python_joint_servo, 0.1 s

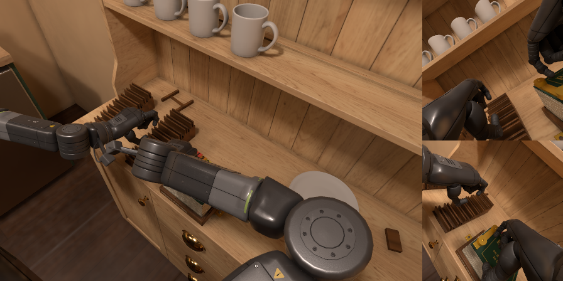R joints 110 30 -104 123 -119 71 -93, 425 -25 139, 3 2 -100, 97 25 3, 39, tips 15 10 116, 15 86 119, 6 43 74, -9 40 66, -21 39 59. L joints 70 53 -82 129 4 -60 84, 505 118 133, 56 -22 -80, -79 15 -59, 20, tips 17 -23 106, 17 -71 108, 6 -43 74, -10 -40 66, -22 -39 60. Torso joints 305. Base. Camera 120 -296 726, 57 31 -76, 51 -86 3
right.servo_j([1.913, 0.521, -1.808, 2.139, -2.078, 1.236, -1.627])
right.gripper.move(0.039)
right.move_thumb(0.015, 0.010, 0.116)
right.move_index(0.015, 0.086, 0.119)
right.move_middle(0.006, 0.043, 0.074)
right.move_ring(-0.009, 0.040, 0.066)
right.move_little(-0.021, 0.039, 0.059)
left.servo_j([1.225, 0.929, -1.432, 2.247, 0.064, -1.052, 1.475])
left.gripper.move(0.020)
left.move_thumb(0.017, -0.023, 0.106)
left.move_index(0.017, -0.071, 0.108)
left.move_middle(0.006, -0.043, 0.074)
left.move_ring(-0.010, -0.040, 0.066)
left.move_little(-0.022, -0.039, 0.060)
torso.move(0.305)
base.move(0.000, 0.000, 0.000)

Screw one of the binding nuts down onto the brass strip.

right.servo_j([1.899, 0.768, -1.845, 2.263, -2.141, 1.027, -1.887])
right.gripper.move(0.060)
right.move_thumb(0.016, -0.008, 0.124)
right.move_index(0.016, 0.102, 0.125)
left.servo_j([1.283, 0.707, -1.394, 2.235, 0.177, -1.510, 1.569])
left.move_index(0.016, -0.071, 0.108)
left.move_ring(-0.010, -0.041, 0.066)
left.move_little(-0.021, -0.039, 0.059)
